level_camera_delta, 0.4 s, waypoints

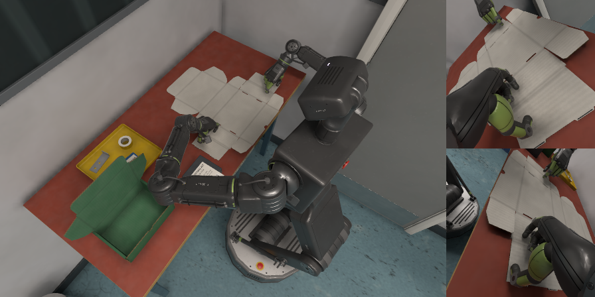R 284 1081 995, -2 100 -1, -74 -2 -68, 37, tips 14 11 114, 15 83 115, 6 43 74, -10 40 66, -22 39 60. L -31 1080 702, 2 100 1, -68 2 -73, 38, tips 16 -10 114, 15 -83 115, 6 -43 74, -10 -40 66, -21 -39 60. Base. Camera 1969, 3 86 51, 100 -3 0

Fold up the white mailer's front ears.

R528501490500512501501t501499501m500500500r500500500l500500500 L503503522501511499500t498500500m500500500r500500500l500500500 B500500500
